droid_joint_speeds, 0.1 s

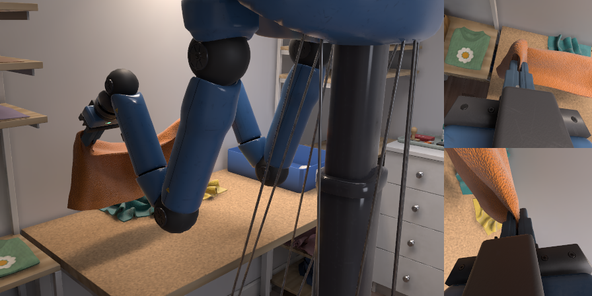R joints 3 10 144 -3 -110 -88, 505 -250 324, 69 -9 -72, 71 -9 70, 8. L joints -10 14 137 -1 -106 0, 542 133 323, 70 -11 -71, -16 -99 0, 5. Torso joints 661. Base. Camera -388 924 615, 53 -81 -26, -84 -55 1

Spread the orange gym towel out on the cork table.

[0.05, 0.01, 0.01, 0.06, -0.01, -0.01, 0.94, 0.00, 0.03, 0.00, 0.00, -0.03, 0.00, 1.00, 0.000, 0.000, 0.000, 0.00]
